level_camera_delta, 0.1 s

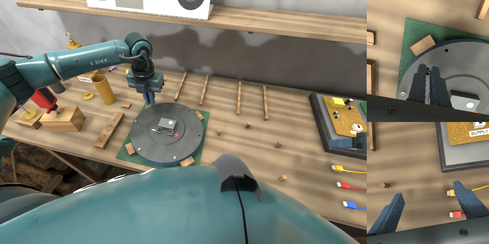R 446 382 209, 8 87 49, 99 0 -15, 76. L -124 440 429, -1 100 -1, 97 0 -25, 8. Base. Head 14 53. Camera 515, 0 80 60, 100 0 0

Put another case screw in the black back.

R500500500 L526505512501500500492 B500500500
